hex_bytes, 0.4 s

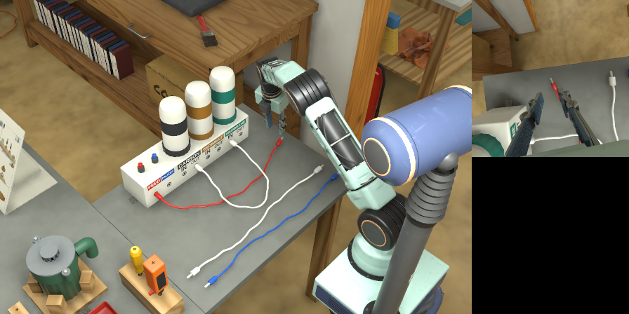R 129 1327 1390, 12 98 17, 79 1 -61, 36. Base. Camera 1422, 0 73 68, 100 0 0

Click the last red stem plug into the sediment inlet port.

89E82D8277DA80187EBC6800800800
